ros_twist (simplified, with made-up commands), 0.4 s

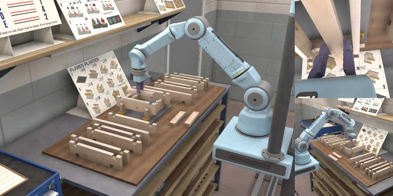R 651 40 153, 1 1 -100, -7 100 1, 29. Base. Camera -176 1446 795, 45 -81 -39, -88 -48 0

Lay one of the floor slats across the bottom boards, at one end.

twist: {linear: {x: 0.007, y: 0.002, z: -0.099}, angular: {x: 0.00, y: 0.00, z: -0.11}}
gripper: {position: 0.000}
cmd_vel: {linear: {x: 0.000, y: 0.000}, angular: {z: 0.000}}
